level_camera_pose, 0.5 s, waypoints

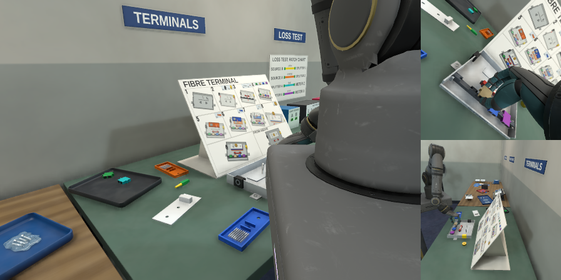R 182 247 551, -2 100 -1, -65 0 76, 21, tips 13 23 104, 20 56 105, 5 57 105. Base. Camera 292, -1 27 96, 100 5 0
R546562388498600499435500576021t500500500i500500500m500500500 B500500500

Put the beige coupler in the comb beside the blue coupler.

R546563388499600499435500576006t502516495i499491498m500493498
